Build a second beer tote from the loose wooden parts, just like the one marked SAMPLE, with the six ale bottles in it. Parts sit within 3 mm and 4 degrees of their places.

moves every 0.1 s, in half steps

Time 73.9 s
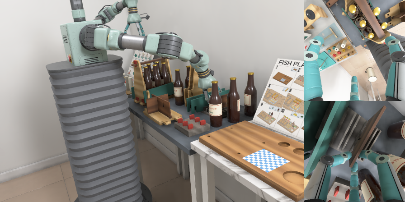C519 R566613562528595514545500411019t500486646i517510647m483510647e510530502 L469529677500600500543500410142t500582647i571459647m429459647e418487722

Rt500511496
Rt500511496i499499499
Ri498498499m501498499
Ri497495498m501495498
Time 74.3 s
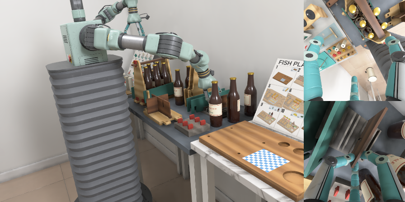C519 R566613562528595514545500411014t500493645i516512647m485511647e510530502 L469529677500600500543500410142t500582647i571459647m429459647e418487722

Ri497492497m501493497
Ri496490496m502491497
Ri495489496m502490497
R497492500i495489496m503489497
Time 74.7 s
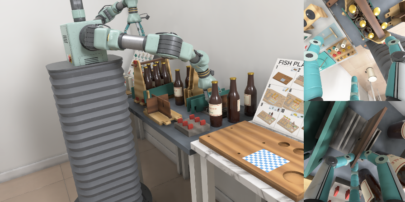C519 R566613562528595514545500411013t500492645i515510647m484510646e510530502 L469529677500600500543500410142t500582647i571459647m429459647e418487722

R497470500
R497444500500502500500
R496430502503510503500
R493432502503520506500
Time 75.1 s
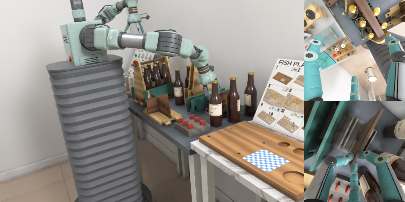C519 R566605562527595514543500410012t500491646i514508646m485507646e510526500 L469529677500600500543500410142t500582647i571459647m429459647e418487722

R490446502504530510500
R487460505506538511500
R485468505507542513500
R482472505506544514500
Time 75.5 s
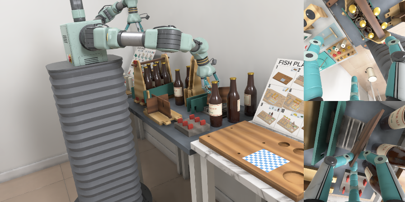C519 R564598563524596511522506403012t500490646i514508646m485507646e510523500 L469529677500600500543500410142t500582647i571459647m429459647e418487722

R479474505506544514500
R477474506505544513500
R475474506505544513500
R473474508503544511500
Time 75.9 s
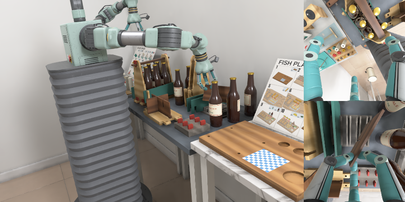C519 R560593564518598509494510401012t500490646i514508646m485507646e511522501 L469529677500600500543500410142t500582647i571459647m429459647e418487722

R473476508503544511500
R473476508503544511500
R473474508503544511500
R473474508502544510500
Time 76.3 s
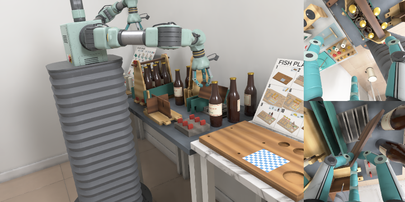C519 R556590565513599507466511407012t500490646i514508646m485507646e511521501 L469529677500600500543500410142t500582647i571459647m429459647e418487722

R472474509502544510500
R470476508500544511500
R470476508500544511500
R470476508499544510500
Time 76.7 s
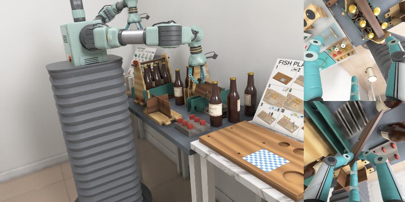C519 R551585566508600504441508420012t500490646i514508646m485507646e512519502 L469529677500600500543500410142t500582647i571459647m429459647e418487722

R470478508499544510500
R470478508497544509500
R468478508497544509500
R468478508497544509500
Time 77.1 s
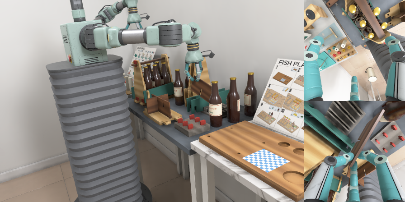C519 R546582568503600502420504440012t500490646i514508646m485507646e513518503 L469529677500600500543500410142t500582647i571459647m429459647e418487722

R468480508497544509500
R468482508496544507500
R468484508495544509500
R468484508495546509500
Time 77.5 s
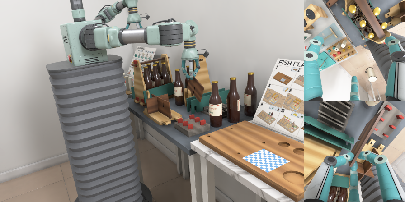C519 R540579569498600499407498464012t500490646i514508646m485507646e513518505 L469529677500600500543500410142t500582647i571459647m429459647e418487722

R468484508495546509500e507494515
R466486509493544507500
R465486508492544506500
R465488508492544506500
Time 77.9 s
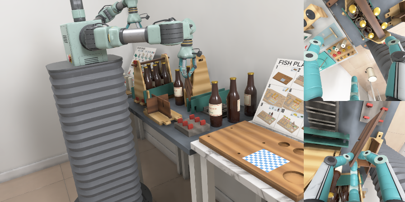C519 R534577571493600496401493493012t500490646i514508646m485507646e514517506 L469529677500600500543500410142t500582647i571459647m429459647e418487722

R466488506492544506500
R468490508492544506500
R468490508492544506500
R466492509492544506500
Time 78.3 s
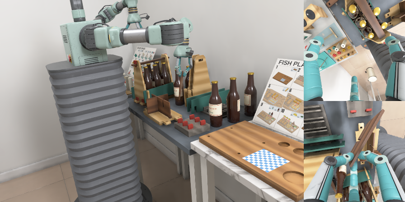C519 R528575572488599494403490521012t500490646i514508646m485507646e515518508 L469529677500600500543500410142t500582647i571459647m429459647e418487722

R466492506490544504500
R466494506490544504500
R466496506489544506500
R466498506487544505500
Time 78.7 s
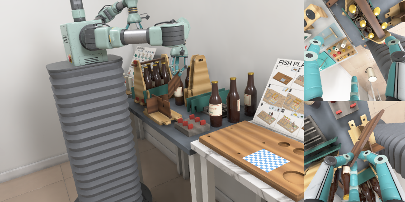C519 R523575573483598492413489548012t500490646i514508646m485507646e515520510 L469529677500600500543500410142t500582647i571459647m429459647e418487722

R468500508487544505500
R469504506486544503500
R472510506486544503500
R473514505486544503500
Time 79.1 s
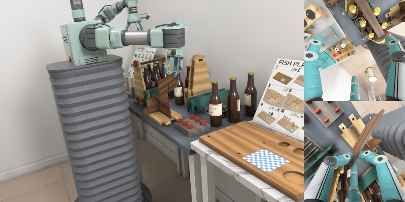C519 R517576574478597489430492571012t500490646i514508646m485507646e516522512 L469529677500600500543500410142t500582647i571459647m429459647e418487722

R476518505486542503500
R479524505486540503500
R483532503489534503500
R490536502492526500500
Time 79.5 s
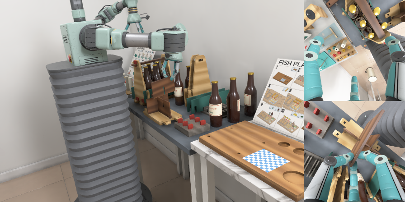C519 R514580575473595487450498587012t500490646i514508646m485507646e516527514 L469529677500600500543500410142t500582647i571459647m429459647e418487722

R494528500494514500500
hold
hold
hold
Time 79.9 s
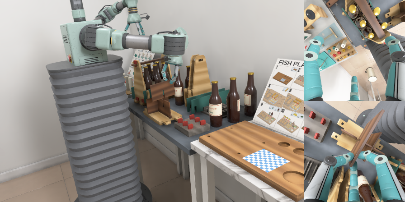C519 R513584575472595486456500590012t500490646i514508646m485507646e516530514 L469529677500600500543500410142t500582647i571459647m429459647e418487722

R493500502494498503500
R493504504489494506500
R493512504487494507500
R496520502492496506500
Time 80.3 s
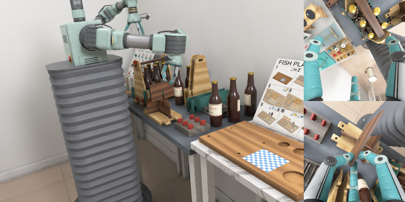C519 R512585576470593481454503589012t500490646i514508646m485507646e517530518 L469529677500600500543500410142t500582647i571459647m429459647e418487722

R496536502
R496552499
R497566497
R499572499
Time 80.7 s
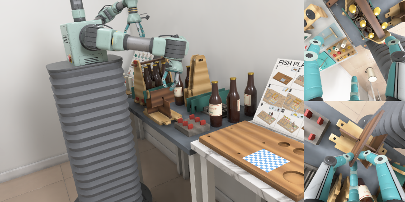C519 R512596576469593479453504588012t500490646i514508646m485507646e517534519 L469529677500600500543500410142t500582647i571459647m429459647e418487722

R499572499
R497568500
R497552500
R497534500
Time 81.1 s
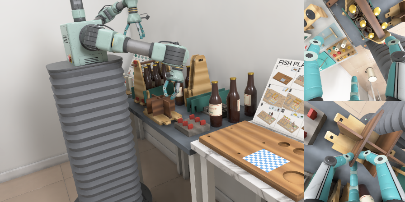C519 R512608576468593479453504588012t500490646i513508646m485507646e515542520 L469529677500600500543500410142t500582647i571459647m429459647e418487722

R499516499
hold
hold
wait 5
Rt500505498i501500500m500501500
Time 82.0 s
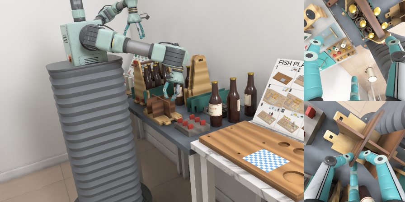C519 R512609576469593479453504588012t500490646i513508646m485507646e515543521 L469529677500600500543500410142t500582647i571459647m429459647e418487722

Rt500501500i499500500m501500500
Rt500498500i501500500m499500500
Rt500497500i503500500m497500500
Rt500496500i504501500m496501500
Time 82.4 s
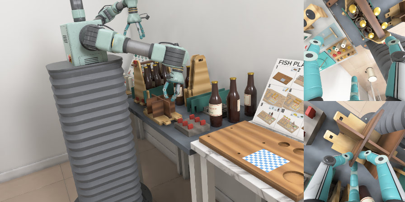C519 R512609576469593479453504588016t500488647i515509646m483509647e515543521 L469529677500600500543500410142t500582647i571459647m429459647e418487722

Rt500489500i508504500m492504500
Rt500481500i514508500m486508500
Rt500479500i516509500m485510500
Ri511506500m490507500
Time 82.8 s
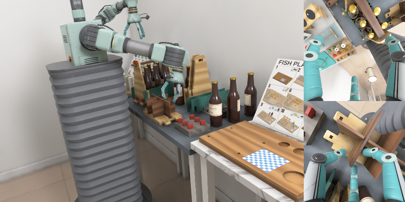C519 R512609576469593479453504588051t500467647i529517646m470517647e515543521 L469529677500600500543500410142t500582647i571459647m429459647e418487722

Rm496503500
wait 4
R499496501
R499490504
R504472510500496500500
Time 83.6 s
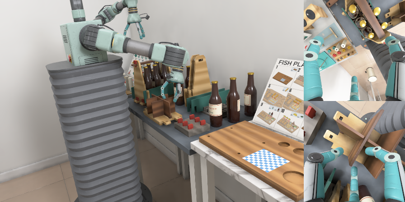C519 R512609576469593479453504588058t500463647i532518646m468518647e515543521 L469529677500600500543500410142t500582647i571459647m429459647e418487722

R512448514503490500500
R516434515507480501500
R513436512513470504500
R510444510514462505500
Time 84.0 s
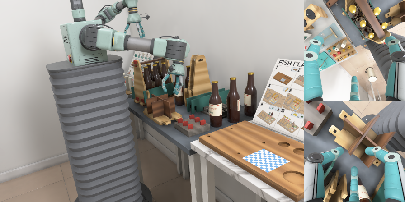C519 R515598579470593480441499581058t500463647i532518646m468518647e517536523 L469529677500600500543500410142t500582647i571459647m429459647e418487722

R509450508516460504500
R509452508516458504500
R509454508516458504500
R509454508516458504500
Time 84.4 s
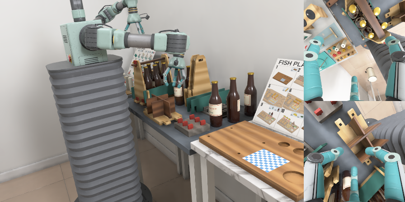C519 R517590581473595481422490562058t500463647i532518646m468518647e519529523 L469529677500600500543500410142t500582647i571459647m429459647e418487722

R510454510516458504500
R510454510516458504500
R510456510514458503500
R509456508514458503500
